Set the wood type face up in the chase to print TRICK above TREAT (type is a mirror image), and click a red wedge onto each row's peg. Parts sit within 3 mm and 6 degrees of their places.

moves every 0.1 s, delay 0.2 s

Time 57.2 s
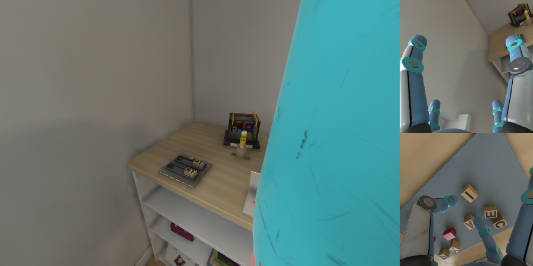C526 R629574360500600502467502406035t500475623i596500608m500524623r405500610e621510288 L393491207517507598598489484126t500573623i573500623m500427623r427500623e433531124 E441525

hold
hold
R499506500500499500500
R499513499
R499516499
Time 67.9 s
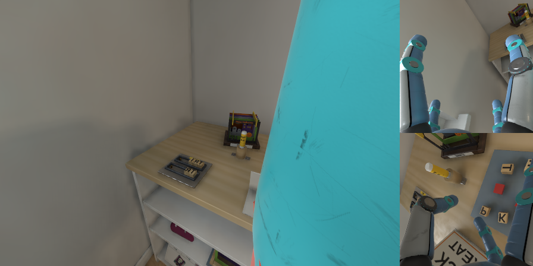C526 R584552355462574555543567439036t500475624i595500610m500525624r404500609e607524255 L393491207517507598598489484126t500573623i573500623m500427623r427500623e433531124 E441525

R543520479481488477500e508496512
R539523478479487482500e510494514
R537525479478487486500e515487514
R533524480481488491500e515485512
R528521483485489495500e511488509
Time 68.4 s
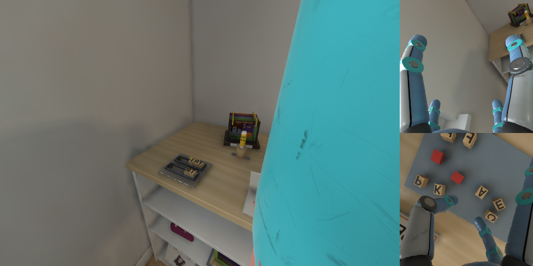C526 R608563344493596526577522440036t500475624i595500610m500525624r404500609e610523260 L393491207517507598598489484126t500573623i573500623m500427623r427500623e433531124 E441525

R520518488490491498500
R512516493494493499500
R505511496497496500500
hold
R500500500
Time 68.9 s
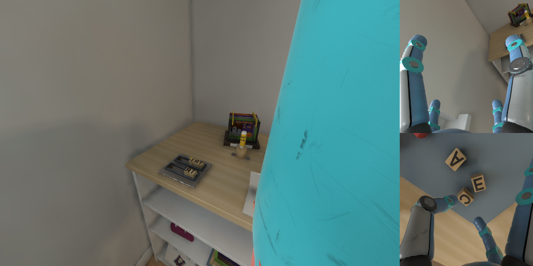C526 R622575336500600501588501453036t500475624i595500610m500525624r404500609e615518264 L393491207517507598598489484126t500573623i573500623m500427623r427500623e433531124 E441525

hold
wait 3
R499499501
hold
hold
hold
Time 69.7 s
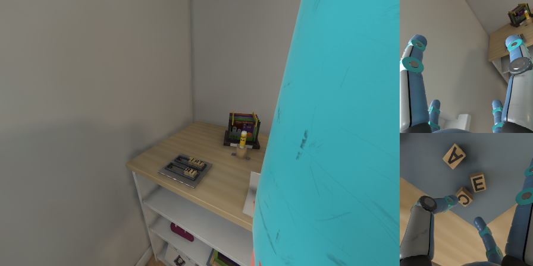C526 R622576336500600501589501454036t500475624i595500610m500525624r404500609e615518265 L393491207517507598598489484126t500573623i573500623m500427623r427500623e433531124 E441525

R498505500499499499500
R496512500499498499500
R497515501
R499516500500499500500
R500513499
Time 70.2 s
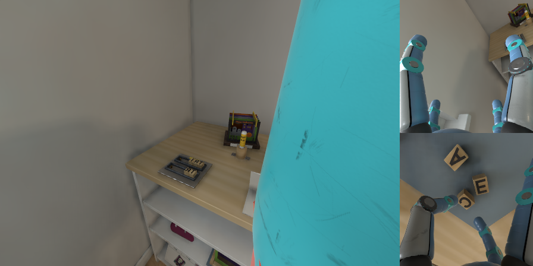C526 R621579336500600500589499455036t500475624i595500610m500525624r404500609e615519265 L393491207517507598598489484126t500573623i573500623m500427623r427500623e433531124 E441525

R500509499
R500505500
hold
hold
hold
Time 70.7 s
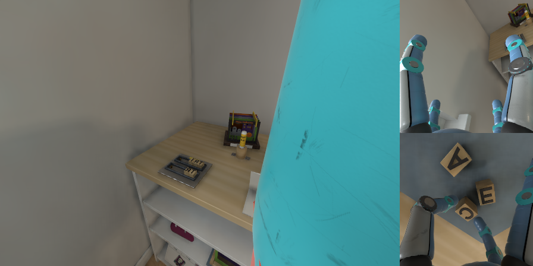C526 R621585336500600500590499456036t500475624i595500610m500525624r404500609e613521266 L393491207517507598598489484126t500573623i573500623m500427623r427500623e433531124 E441525

Rt500506500m500494500
hold
Rt500506500m500494500
Rt500506499m500494499
Rt500506499m500494499
Rt500503499m500496499
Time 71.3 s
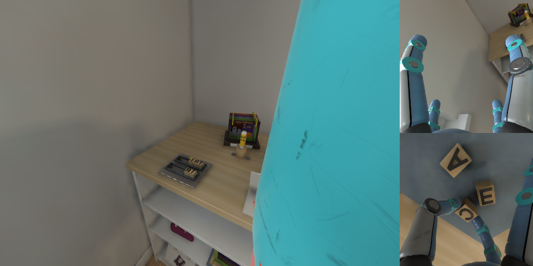C526 R621585336500600500590499456025t500481624i595500610m500520624r404500609e613521266 L393491207517507598598489484126t500573623i573500623m500427623r427500623e433531124 E441525

Rt500503498i499500500m500494497r503500502
Ri499500501r504500503
R499492500i498500501r504500503
R498480501501501500500i499500500e502497497
R493470505506507501500e499499491
R483466510514515503500i497500502m500496499r502500502e491505482
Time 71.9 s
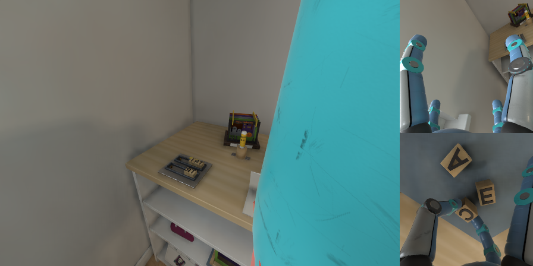C526 R621584336500600500590500456022t500482623i592500612m500518623r407500611e613521266 L393491207517507598598489484126t500573623i573500623m500427623r427500623e433531124 E441525

R474467514521519507500e482513476
R469470517526520512500
R468473519527520517500m500495498r503500502
R467475520525519522500
R464477522520517527500
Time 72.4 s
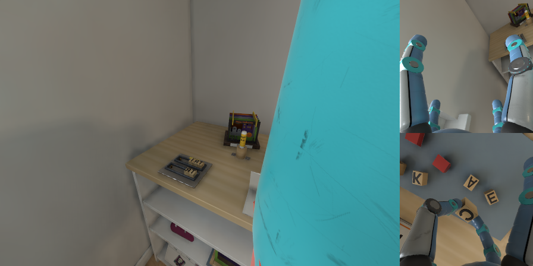C526 R610568343494595529574524438023t500483623i589500614m500519624r410500613e607525256 L393491207516507598598489484126t500573623i573500623m500427623r427500623e433531124 E441525

R461478523513515531500
R458479523504514531500
R455481523494514529500e490518527
R452484523484513525500e497515540
R451487522475513518500e504510553
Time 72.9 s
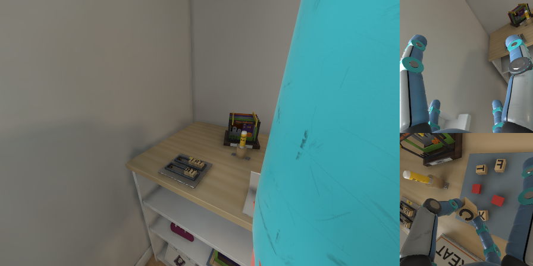C526 R589555355467572561528569433022t500483623i589500614m500519623r412500615e594536255 L393491207517507598598489484126t500573623i573500623m500427623r427500623e433531124 E441525

R450489519469514509500e507505565
R451491517467516500500e510496574
R452493516467518492500e517480580
R453496515469519486500e517465586
R452500513473521482500e504459587
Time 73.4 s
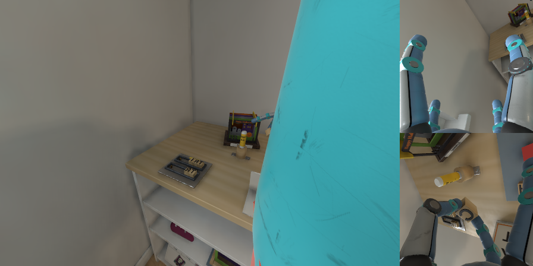C526 R562549365460584536490535407022t500483623i589500614m500519623r412500615e595540285 L393491207516507598598489484126t500573623i573500623m500427623r427500623e433531124 E441525

R449502512478523479500e484460586
R448504510486520482500e472466572
R448507508494513490500e472472553
R449511506498506497500e474477539
R450515503e472481532
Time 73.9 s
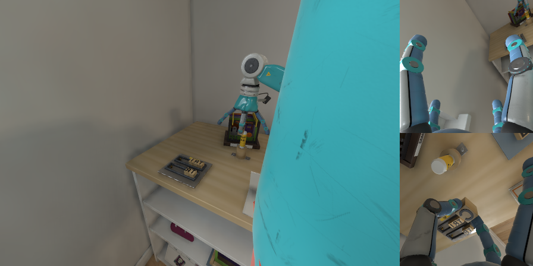C526 R536551370497600502459500409022t500483623i589500614m500519623r412500615e592521329 L393491207516507598598489484126t500573623i573500623m500427623r427500623e433531124 E441525

R449519501e469487526
R450523499e464501517
R452525498500500501500
R454526496
R458525496
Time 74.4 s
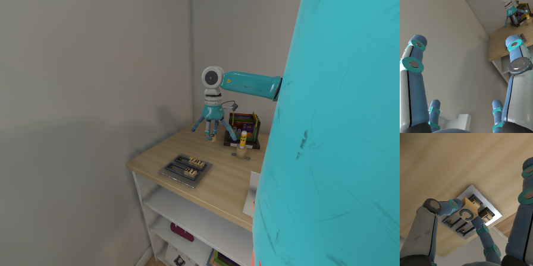C526 R509561372500600500454500411022t500483623i589500614m500519623r412500615e575513345 L393491207516507598598489484126t500573623i573500623m500427623r427500623e433531124 E441525

R464522497
R473519498
R483517498
R492512499
R498505500
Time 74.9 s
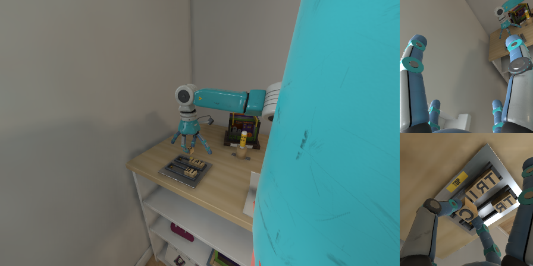C526 R488574370500600499454499411022t500483623i589500614m500519623r412500615e556521346 L393491207516507598598489484126t500573623i573500623m500427623r427500623e433531124 E441525

hold
hold
hold
hold
hold
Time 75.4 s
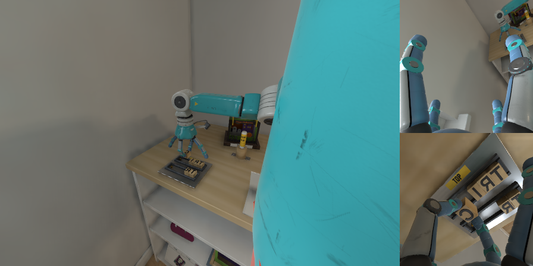C526 R485578370500600499454499411022t500483623i589500614m500519623r412500615e553523345 L393491207517507598598489484126t500573623i573500623m500427623r427500623e433531124 E441525

R501498499
hold
hold
hold
R502503500500501501500
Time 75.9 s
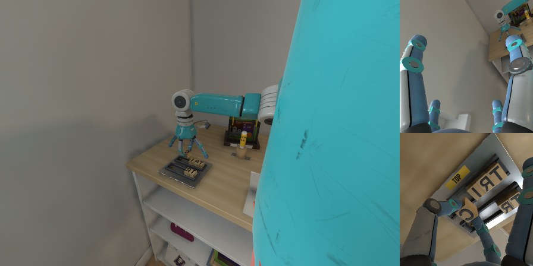C526 R486578370500600499454499411022t500483623i589500614m500519623r412500615e553523345 L393491207517507598598489484126t500573623i573500623m500427623r427500623e433531124 E441525

R503508501
R502512500
R501513500
R501511500
R501509500
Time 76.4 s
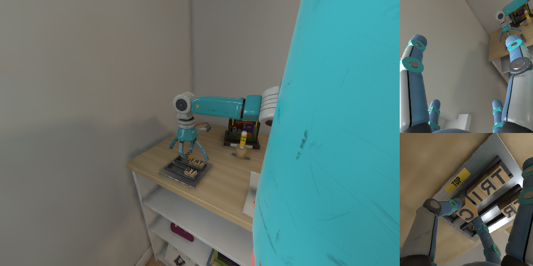C526 R486581370499600499454499411022t500483623i589500614m500519623r412500615e554524344 L393491207517507598598489484126t500573623i573500623m500427623r427500623e433531124 E441525

R501506499
R501503499
R502501499
R502500499
R502499499
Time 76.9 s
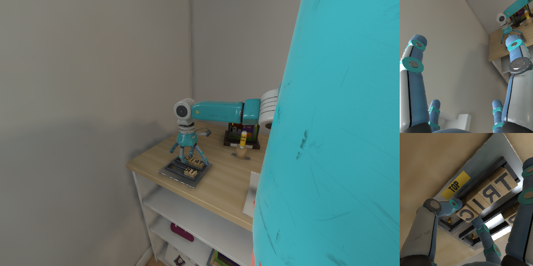C526 R486586370499600499454499411022t500483623i589500614m500519623r412500615e553525343 L393491207517507598598489484126t500573623i573500623m500427623r427500623e433531124 E441525

hold
hold
Rt500502499m500495498
Rt500501500m500498500
Rt500499500m500501500
R501496500t500498500m500502500
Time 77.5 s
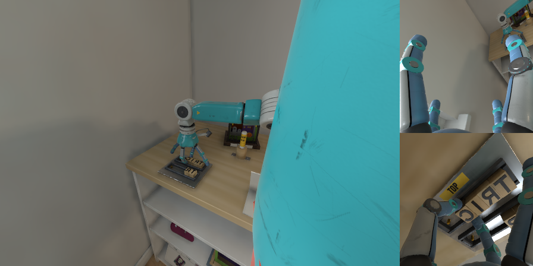C526 R487586369499600499454499411023t500483623i589500614m500519623r412500615e554525343 L393491207517507598598489484126t500573623i573500623m500427623r427500623e433531124 E441525

R502485500t500497500m500504500
R504473499501499502500t500496500m500505500
R515466497502495507500t500495500i504500497r496500497
R528464494503492513500i506500496r494500496e552489495
R540465492505490519500i506500496r494500496e570487484
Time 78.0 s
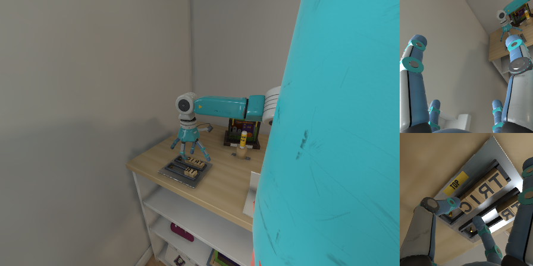C526 R488579369496600500455499411031t500479623i589500614m500523624r412500615e556523344 L393491207517507598598489484126t500573623i573500623m500427623r427500623e433531124 E441525

R545467490507489523500i504500497m500500499r495500496e579487470
R547469488509489525500e576497450
R549472489511490525500i501500499e569502435
R552477490514491524500r498500498
R553480490517492522500
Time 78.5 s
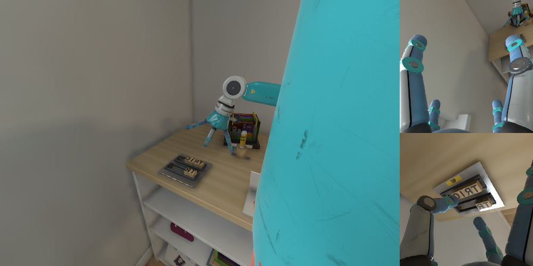C526 R509560365458590508474497404035t500476623i596500609m500524623r406500610e592518332 L393491207517507598598489484126t500573623i573500623m500427623r427500623e433531124 E441525

R554483489519494519500i501500499
R555486489521496514500i502500498r497500497
R556490489523498508500
R556493489524499502500e499508425
R555495488523500495500e483520430
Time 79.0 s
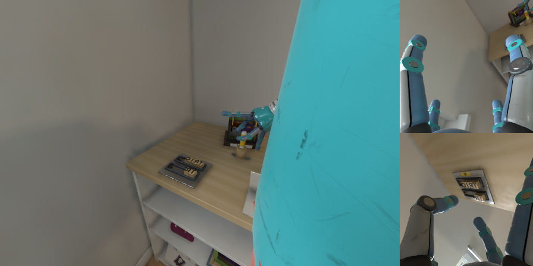C526 R537550360430565528483523404035t500476623i595500610m500524623r406500610e617515292 L393491207517507598598489484126t500573623i573500623m500427623r427500623e433531124 E441525

R554498487521500489500e475522440
R554501488517501483500e474517453
R553504489513501477500e476514465
R553506489508500473500e481512478
R552509489502499471500e486511489
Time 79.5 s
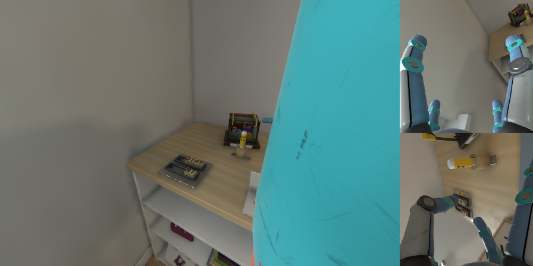C526 R568549355442562553491560420035t500476623i595500610m500524623r406500610e611522258 L393491207517507598598489484126t500573623i573500623m500427623r427500623e433531124 E441525

R551512490495498470500e494507501
R550516491489496470500e503502511
R550520492483494473500e513495519
R549522493479492477500e521488525
R547524493477491482500e518491530
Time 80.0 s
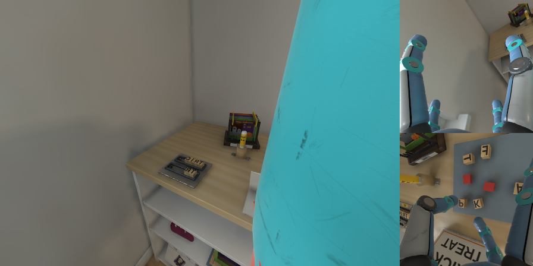C526 R596556350479586546527551418035t500476623i595500610m500524623r406500610e605526254 L393491207517507598598489484126t500573623i573500623m500427623r427500623e433531124 E441525

R544525493477491487500e515492531
R538523494480491492500e514490527
R532521495484492495500
R522519496490494498500
R513516497494496499500
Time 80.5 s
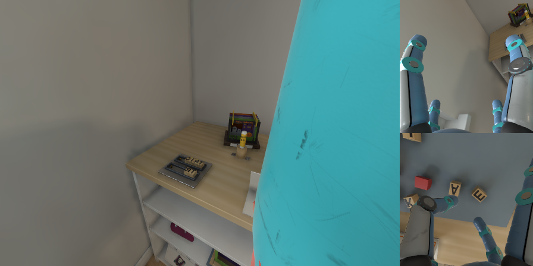C526 R620570345499600508550507414035t500476623i595500610m500524623r406500610e614520268 L393491207517507598598489484126t500573623i573500623m500427623r427500623e433531124 E441525

R505509499
R501502500499499500500
hold
hold
hold
